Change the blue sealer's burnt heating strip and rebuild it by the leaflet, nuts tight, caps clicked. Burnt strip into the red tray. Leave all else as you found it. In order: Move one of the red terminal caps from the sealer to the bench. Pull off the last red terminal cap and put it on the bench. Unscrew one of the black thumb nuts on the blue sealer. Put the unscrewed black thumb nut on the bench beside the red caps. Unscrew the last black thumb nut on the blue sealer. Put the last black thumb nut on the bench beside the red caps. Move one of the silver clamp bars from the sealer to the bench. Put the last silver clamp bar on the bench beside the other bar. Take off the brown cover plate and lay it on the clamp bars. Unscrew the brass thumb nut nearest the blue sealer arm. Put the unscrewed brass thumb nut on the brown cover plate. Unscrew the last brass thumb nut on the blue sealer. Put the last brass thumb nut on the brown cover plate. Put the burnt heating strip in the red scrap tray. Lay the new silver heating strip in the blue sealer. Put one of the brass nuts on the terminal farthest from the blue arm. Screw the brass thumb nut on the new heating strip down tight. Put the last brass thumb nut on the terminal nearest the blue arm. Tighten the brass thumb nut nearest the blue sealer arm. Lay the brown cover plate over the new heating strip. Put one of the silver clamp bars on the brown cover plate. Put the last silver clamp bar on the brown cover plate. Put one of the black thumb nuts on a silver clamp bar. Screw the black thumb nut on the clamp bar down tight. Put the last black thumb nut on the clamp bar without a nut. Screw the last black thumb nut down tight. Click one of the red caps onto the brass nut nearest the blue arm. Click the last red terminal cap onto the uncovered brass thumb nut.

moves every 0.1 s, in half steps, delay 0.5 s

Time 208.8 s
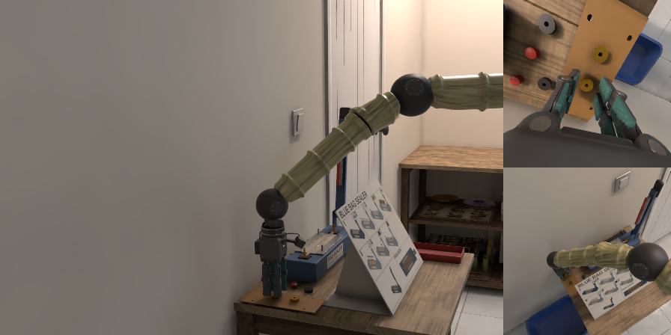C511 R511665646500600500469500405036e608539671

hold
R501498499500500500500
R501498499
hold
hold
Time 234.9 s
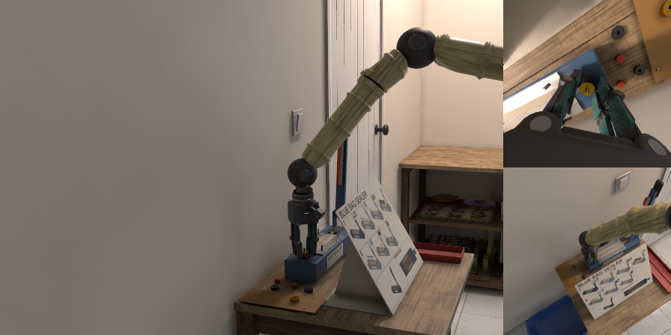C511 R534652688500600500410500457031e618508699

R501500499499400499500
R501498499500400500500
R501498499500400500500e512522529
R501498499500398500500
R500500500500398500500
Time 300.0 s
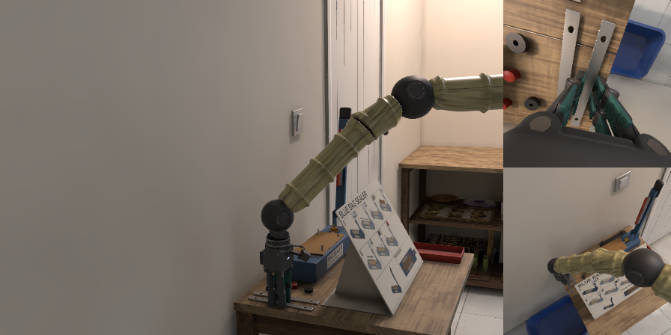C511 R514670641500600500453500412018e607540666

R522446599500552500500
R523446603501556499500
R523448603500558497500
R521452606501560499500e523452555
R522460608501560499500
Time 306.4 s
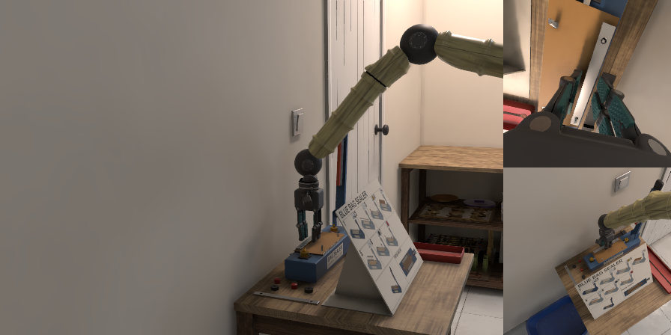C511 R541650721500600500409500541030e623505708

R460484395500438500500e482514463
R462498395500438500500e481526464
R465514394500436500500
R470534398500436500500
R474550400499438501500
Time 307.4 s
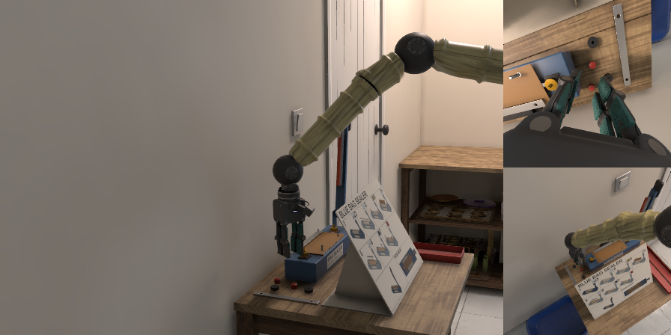C511 R523648672500600501418501443033e614511689

R497518476499484501500e498522493
R498506490500492503500e499510501
hold
R501498499500500500500
R501498499
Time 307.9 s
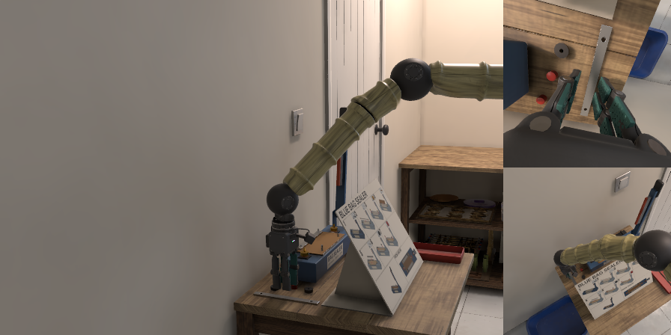C511 R519663651501600500454500411033e609528677

hold
hold
hold
hold
R501510501
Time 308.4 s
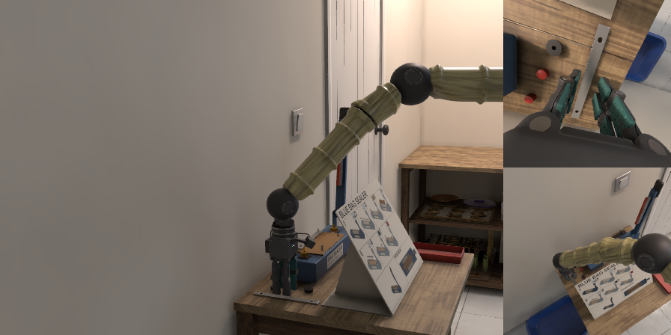C511 R518665649500600500459500409033e609531676

R501522501
R500526500
R500520500
R501510499
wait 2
R500500500500500500480
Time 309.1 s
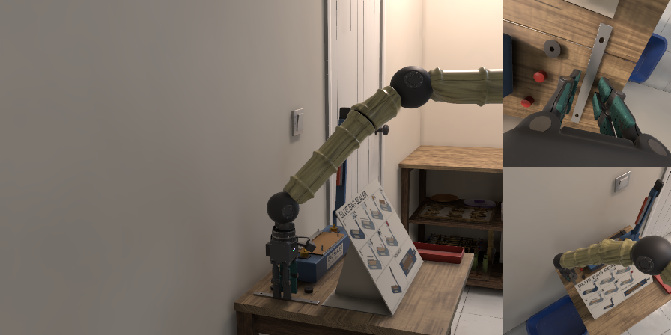C511 R519668650500600500459500409033e609534675

hold
hold
hold
hold
R501498499500500500495
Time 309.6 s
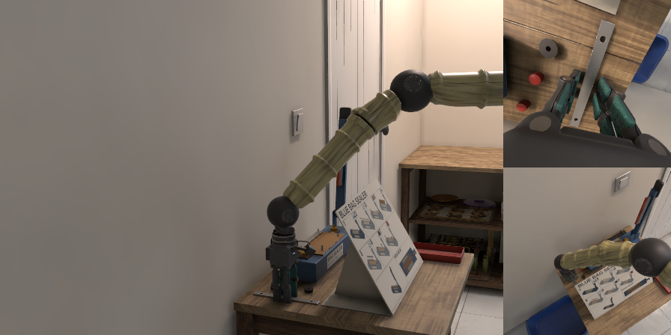C511 R518670650500600500459500409032e608536675

R501498499500500500504
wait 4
R500486500
R503474503500504500500
R508464512500514500500
R514458526500526500500
R524446545500540500500
R533436559500550500500
R538430569501556499500e523418550
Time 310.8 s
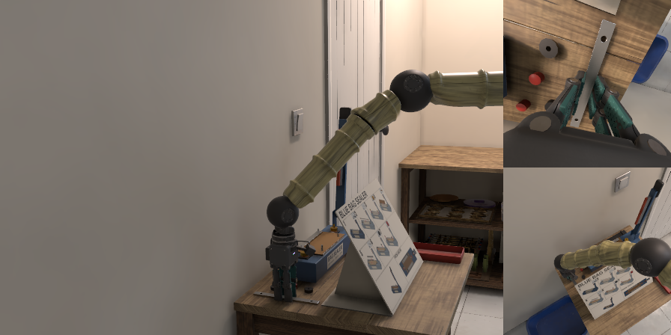C511 R518670650500600500459500409017e608535675

R541430577500558497500e527420551
R542438582500560497500e530424545
R545450588501562499500e529432539
R547464592501562499500e529444539
R548478596501562499500e528456538
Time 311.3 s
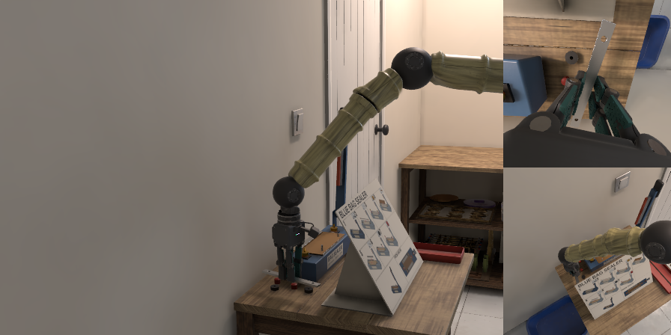C511 R523657659499600500434499425017e611519682

R550492598501562499500e525468538
R548502596501560499500
R545508591501554499500
R539508580500548500500
R531508562500538500500
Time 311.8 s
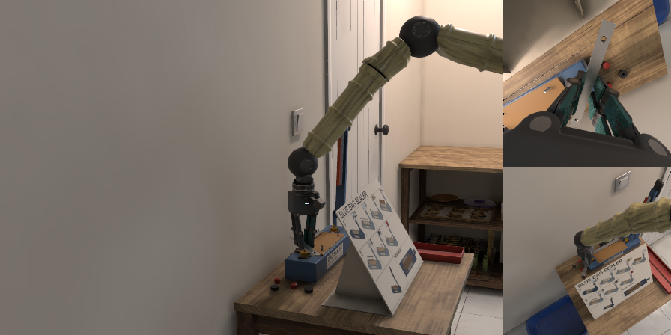C511 R535642683499600500403499474017e620499695

R522504544501528499500
R514502526501518499500
R508500515501510501500
R506500508501504501500
hold
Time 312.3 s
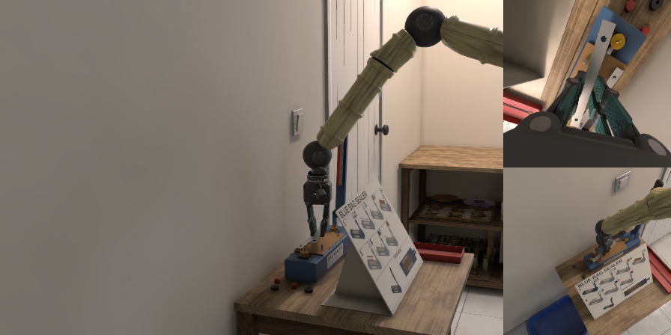C511 R547642709500600500404500528017e626493705

hold
hold
hold
hold
hold
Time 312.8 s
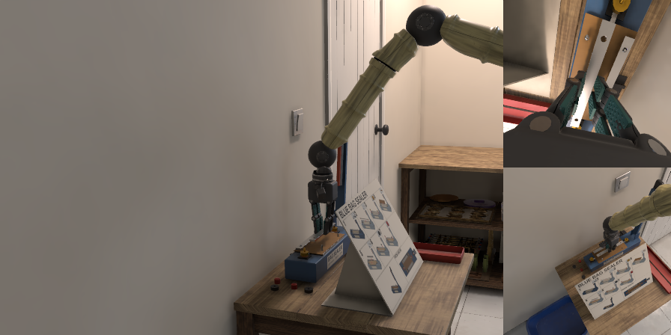C511 R551644716500600500410500543017e627492707

R503498497
R505500497
R510500495
R511500494
R511500494
R511502494
R510502495
R510502495
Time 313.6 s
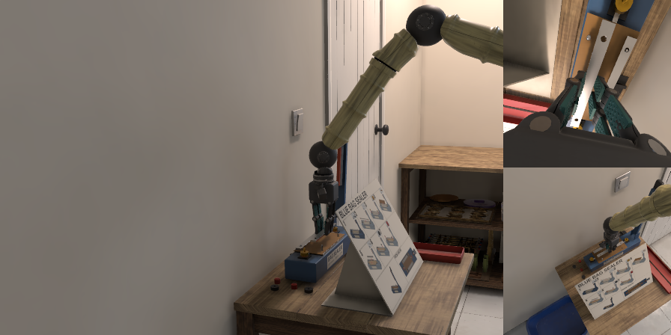C511 R552644716500600500410500543017e627492707

R510502495
R510502495
R508506497
R504508498
R501508499
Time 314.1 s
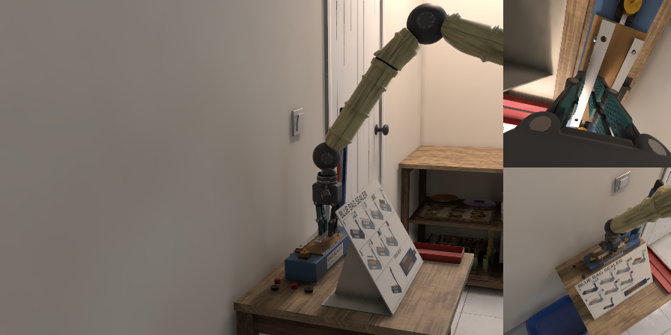C511 R555645715500600500410500543017e627491706

R500510500e499510507
R501510499
R501508499
R501508499
R501508499
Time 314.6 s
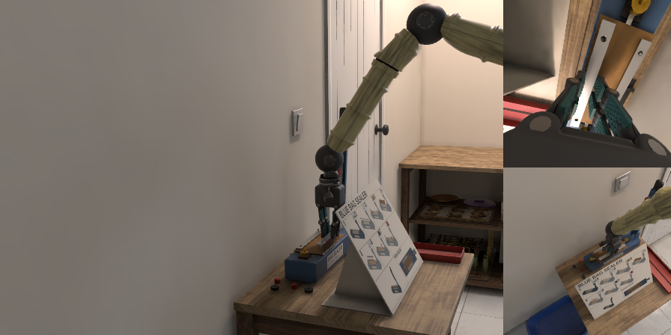C511 R556647714500600500410500543017e627491706

R501508499
R500508500
R500506500
hold
hold
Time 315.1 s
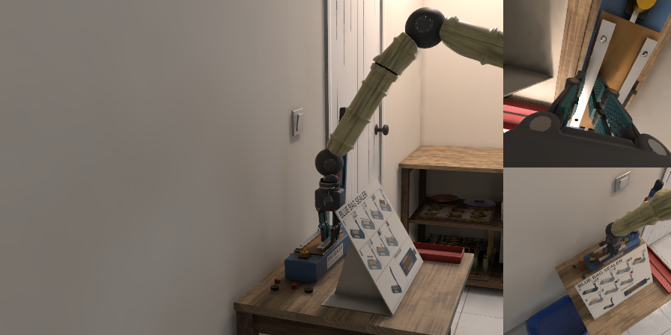C511 R556650714500600500410500543017e626494706

hold
R501498499500500500512
hold
hold
hold
hold
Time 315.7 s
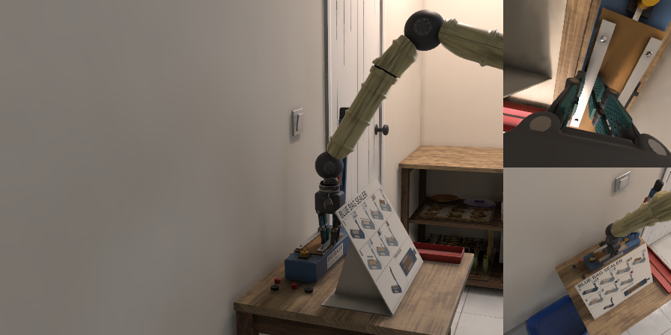C511 R556652714500600500410500543017e625495706

hold
R498486496500498500500
R491474489500492500500
R471468472500486500500
R452468455500480500506
R430468438500474500500e484510470
R419472426500470500500e478522464
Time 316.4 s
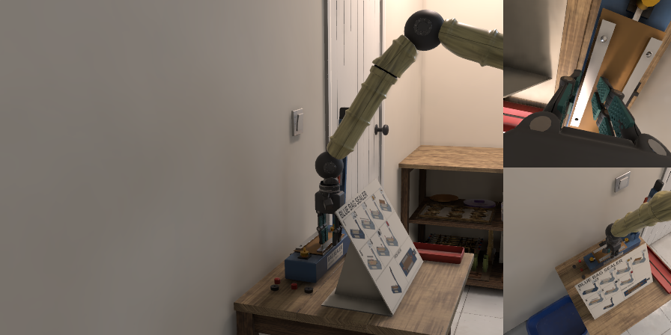C511 R556652714500600500410500543030e625495706

R416480417500466500500e470534455
R415494414500466500500e467546450
R418512411500468500500e466562448
R425532412501470501500
R434556420500474503500
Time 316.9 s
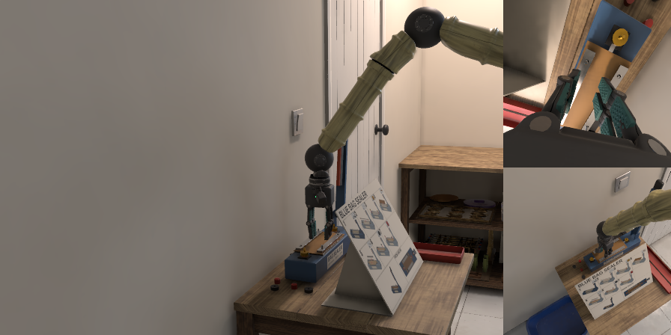C511 R546644705500600500404500528036e624494702

R445570430499478501500
R458574444499482501500
R471566461500484503500
R483548477500490503500
R491530486499494504500
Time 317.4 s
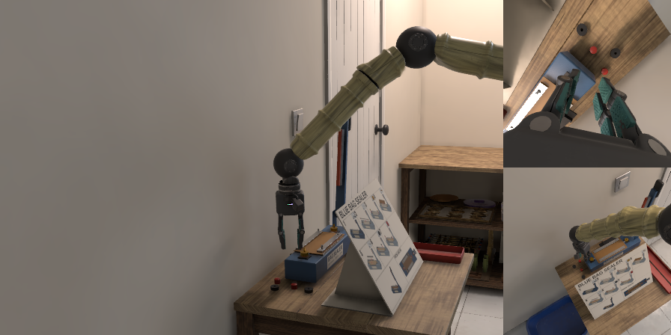C511 R523645681501600501400501497036e614509687

R497514495
hold
R501498499500500500500
hold
hold
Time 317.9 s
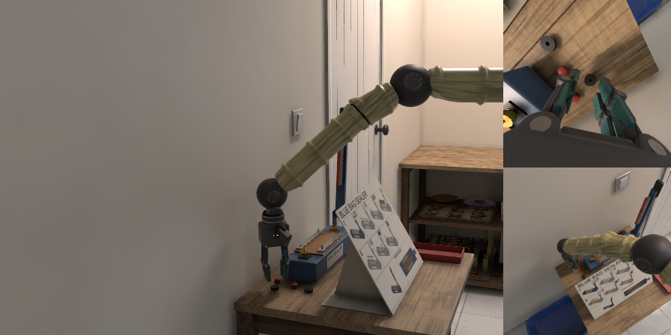C511 R512663667501600500402501481036e609533675

hold
hold
R500510500
R500520500
R500526500
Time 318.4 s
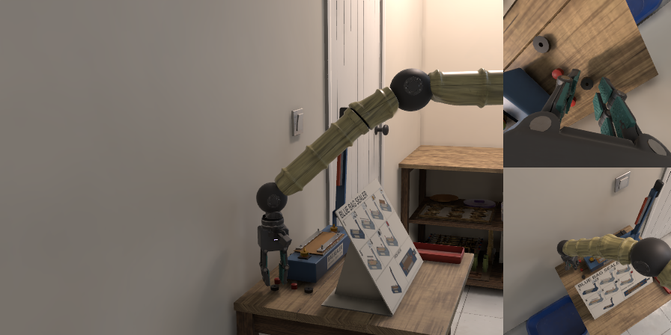C511 R511664666500600500402500480036e608535674

R500522500
R500512500
hold
hold
R501498499500500500481
hold
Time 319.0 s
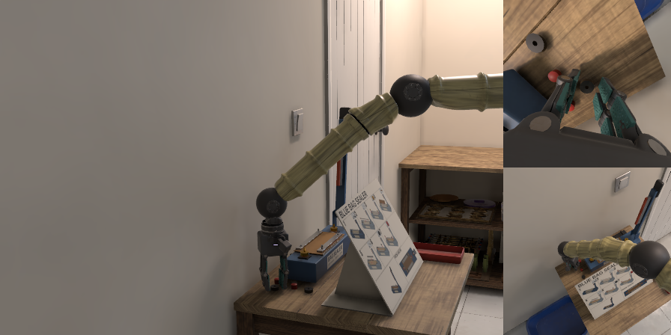C511 R511669667500600500402500480036e608539674

hold
hold
hold
R500498500500500500496
hold
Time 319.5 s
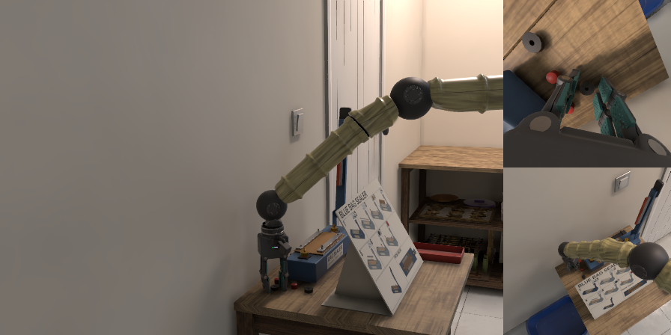C511 R511670667500600500402500480029e608541673

R501498499
hold
R501496499
R501484499500496500500
R504470501500484500500
R516456509500452500500e506450535
R532446518500420500500e512432559
R544442523500408500500e518422567
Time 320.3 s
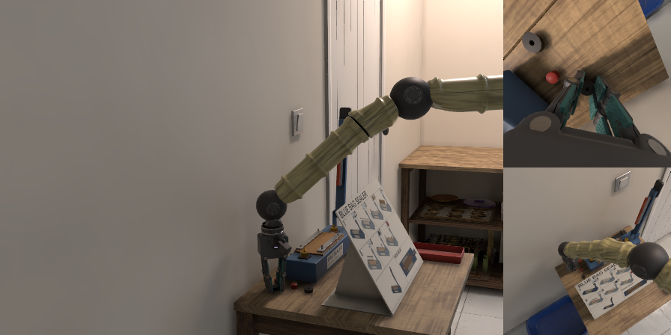C511 R511670667500600500402500480020e608541673

R550440523499404499500e524424569
R555444522500402497500e527434572
R555450522500402497500e533444575
R555456525500402497500e534456576
R554464529500404497500e537466576
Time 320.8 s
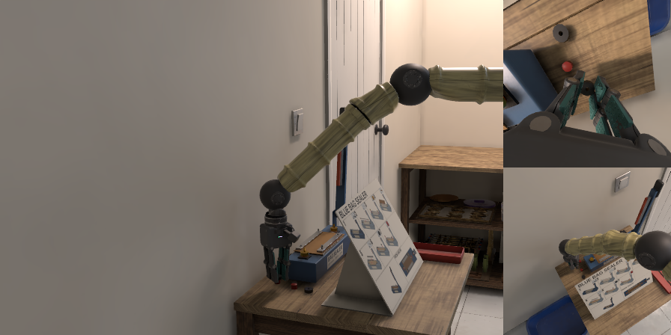C511 R515661669500600500415500447020e610530681

R552472532500402497500e539478577
R548480537499404499500e539490577
R545490545500402500500e539502577
R543496548500406500500e540506573
R537502546501416499500e535514563
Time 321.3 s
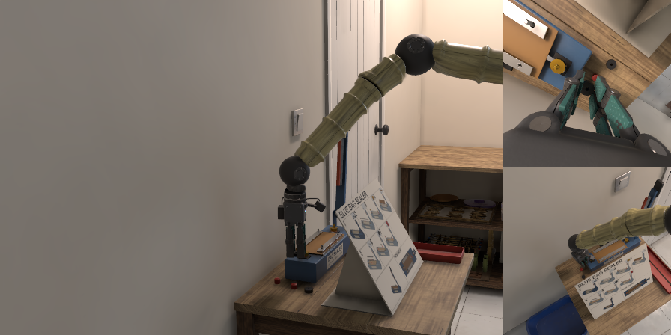C511 R529647676500600500492500400020e618511701

R528504538500430497500
R520506526499450499500
R514504518500470500500
R507498507501486501500
hold
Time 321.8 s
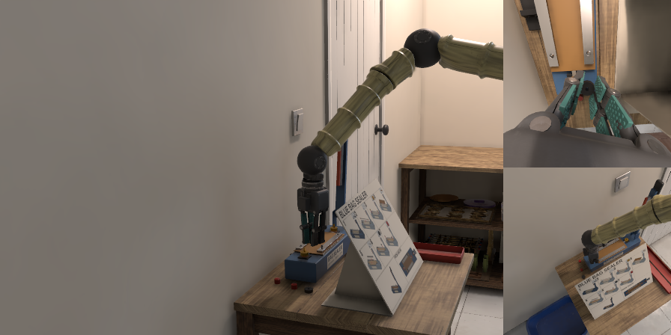C511 R542642687500600500576500435020e629508722

R501498499
hold
hold
hold
hold
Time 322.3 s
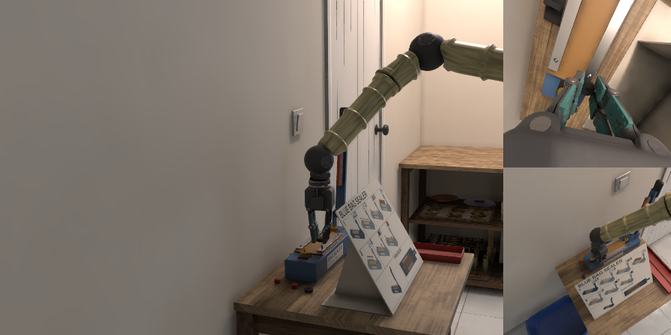C511 R547643694500600500596500471020e634511731

R501500501
R502502504
R505502507
R505502507
R503502508
R503504508
R503506505
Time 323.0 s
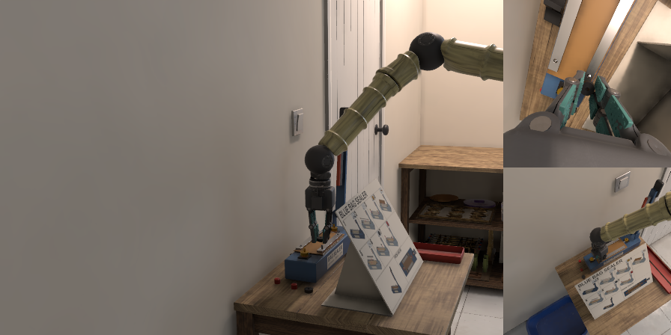C511 R547643694500600500596500471020e635511731

R503506503500498500500
R501508501
R501508499500500500500
R500508497
R500508497
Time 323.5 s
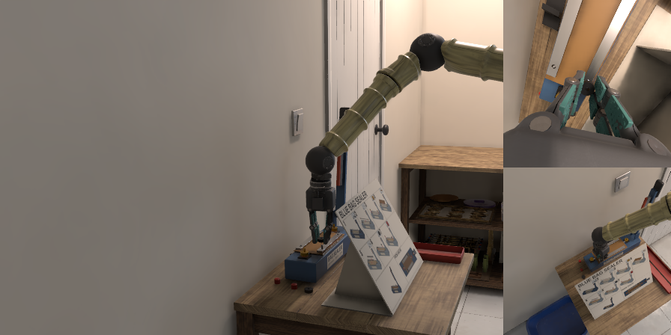C511 R548645697500600500596500471020e635512732

R500508500
R500508500
R500506500
hold
R501498499
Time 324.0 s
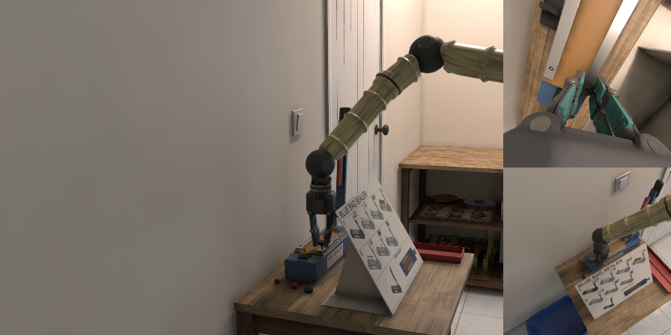C511 R548647697500600500596500472020e635513732

R500498500
hold
hold
hold
hold
R500498500500508500500
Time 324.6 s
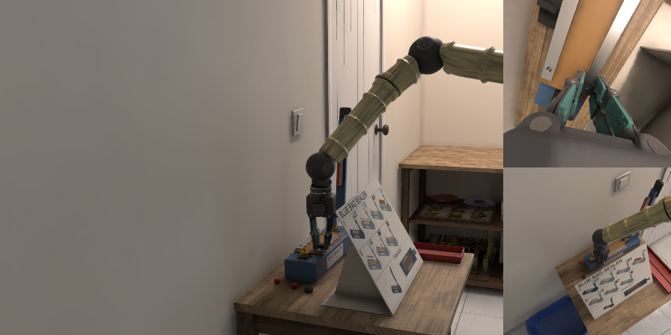C511 R548649697500600500596500472020e634514731

R500498500501546501500
R500498500501584501500
R500498500500602500500e488476474
R500498500501606501500e487478472
R501498501503604500500
R501498501501604499500
R500498500503604500500e483474459
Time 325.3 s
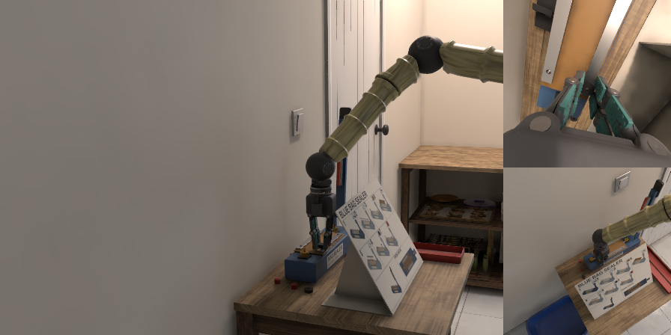C511 R548649697500600500591500458020e633513730

R501498499503606500500
R501498499501604501500
R501498499500604500500
R501498499501604499500e483478450
R501498499503604500500
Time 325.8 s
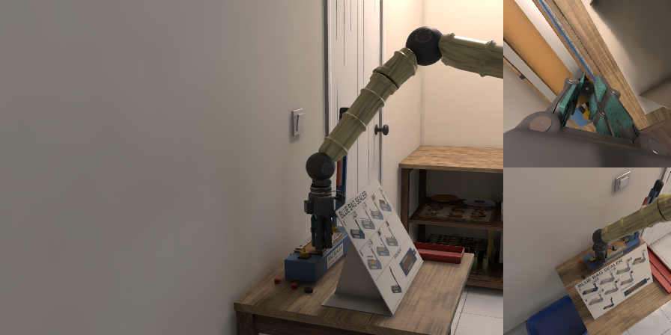C511 R548649697500600500514500401020e630506722

R501498499501604501500
R501498499500604500500e484484446
R501498499501606499500
R500496500501604499500e484488440
R500496497503604500500
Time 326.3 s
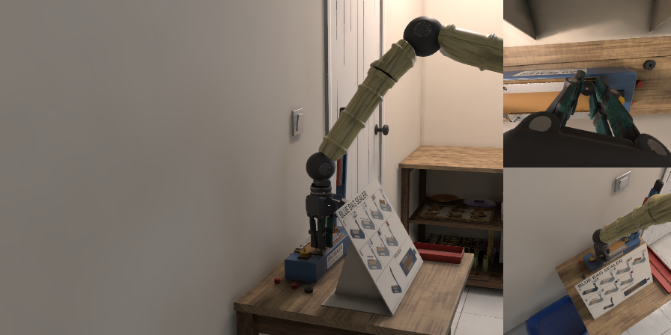C511 R548649697500600500423500436020e625499709

R499496499503604500500e485494441
R499496499500602500500
R499496499500596500511
R499496499501556501500
R500496497501508501500
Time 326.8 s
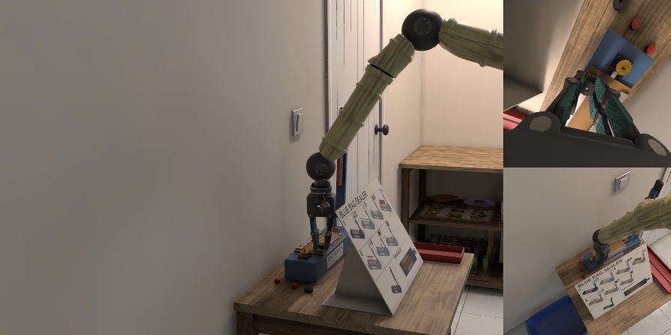C511 R548649697500600500405500532020e620495693

R503500500500454500500
R501500501500416500500
R501500501500400500500e513504557
R501500499500396500500
R501498499500398500500e515508559
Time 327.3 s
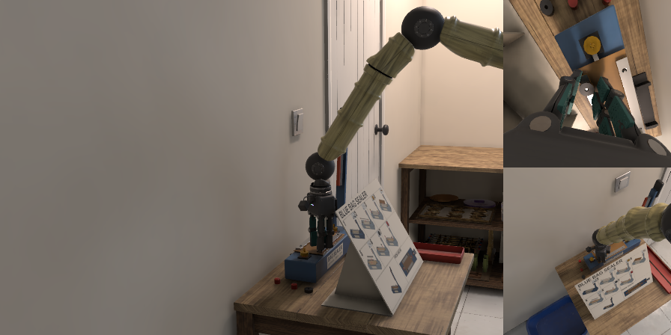C511 R548649697500600500461500592032e617494680

R501496499500400500500
R501498499500400500500e516512557
R501500499500398500500
R501500501500398500500
R500500500500400500500e518520556
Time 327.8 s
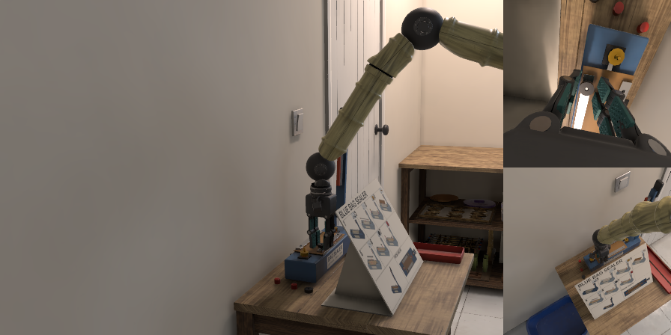C511 R548649697500600500409500542031e620495691

R501498499499400499500
R501498499499400499500
R501500499500400500500e517526547
R501500499500398500500
R500498500500398500500
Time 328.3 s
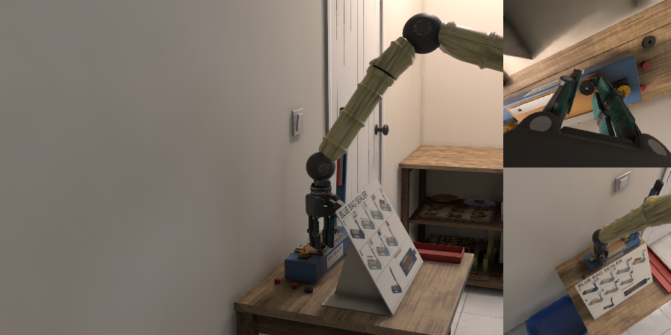C511 R548649697500600500415500448031e624498706

R500498500500398500500
R501500499500398500500e517528539
R501500499499400499500
R501500501499400499500
R501500499499404501485
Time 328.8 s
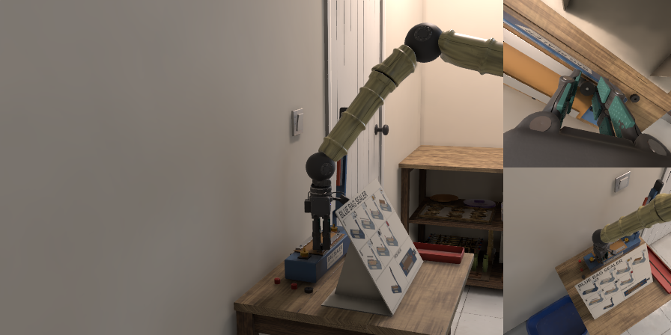C511 R548649697500600500495500400031e629505720

R501498499499432501500e511514521
R501496499500470500500
R500496500500530500500
R500498500500582500500e492484482
R501498499501602501500
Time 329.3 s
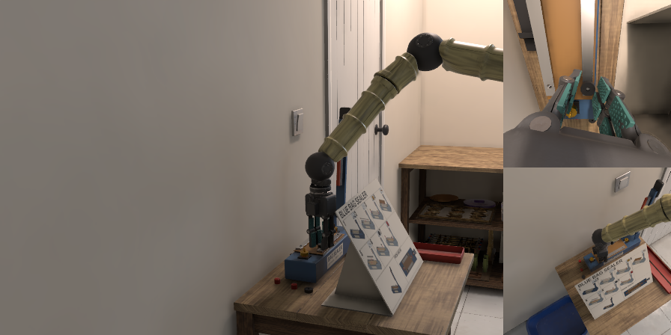C511 R548649697500600500580500440031e633512729

R500498500501608501500e487476472
R500498500500608500500
R500498500501604499500
R500498500503606500500e483472459
R500496500503606500500
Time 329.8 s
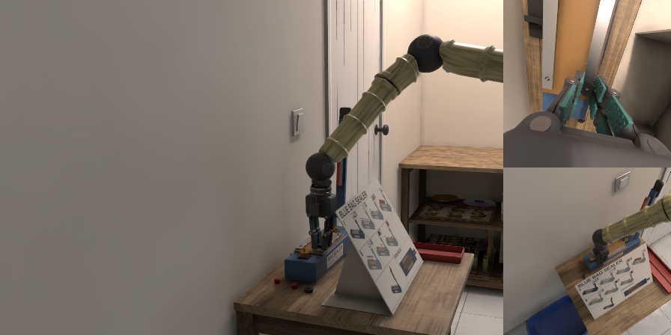C511 R548649697500600500582500442021e633512729

R500496500501604501500
R500496500503604500500
R500496500503606500500e483476447
R500496500503606500500
R500496500500604500500
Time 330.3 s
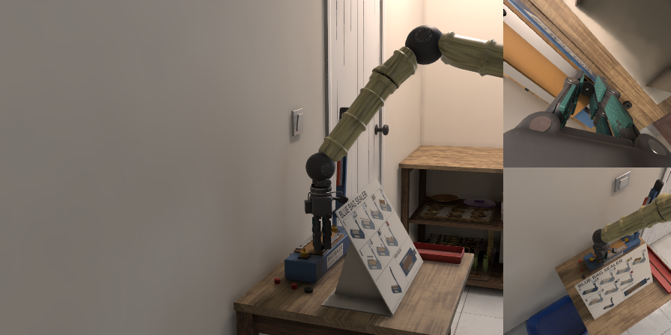C511 R548649697500600500493500400020e629505720

R500496500500604500500
R500496500503604500500e481484437
R501496499503606500500
R500496500503604500500
R500496500501604499500e485492439
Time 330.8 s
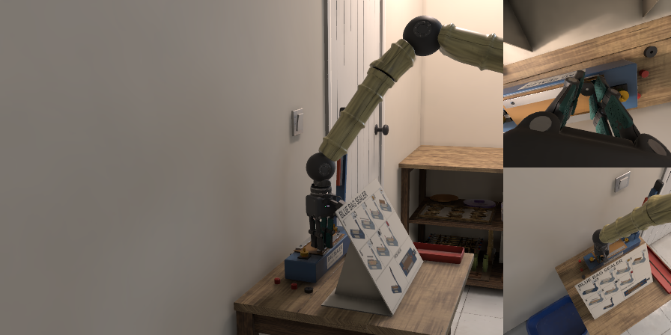C511 R548650697500600500412500453020e624499707

R499496499501606499500
R499496499503598500500e487498443
R499496499503558500500
R500496500501520501500
hold
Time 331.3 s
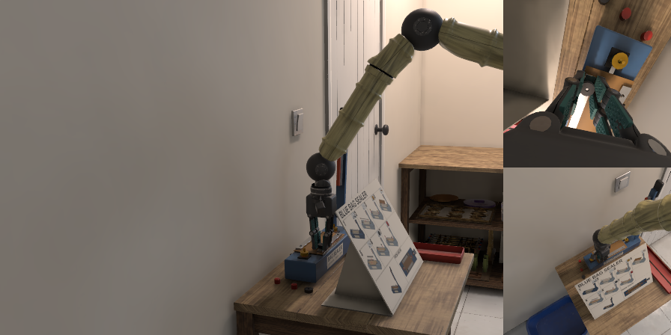C511 R548650697500600500413500550020e620495691

hold
R499496499500494500511
R500494497500484500500
R501496499500450500500
R503500500500416500500
